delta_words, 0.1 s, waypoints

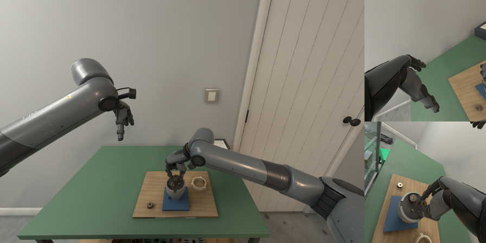R -29 435 417, 0 100 0, -90 0 44, 9, tips 16 27 123, 25 61 125, 6 45 64, -14 42 57. L -215 225 441, 0 100 0, 12 0 -99, 96, tips 17 13 122, 29 -106 123, 6 -107 125, -18 -107 121. Base. Camera 564, 0 40 92, 100 0 0

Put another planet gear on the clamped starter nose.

R down 3 close 9t503513497i499487496m500500500r500500500 L right 0 B501500500
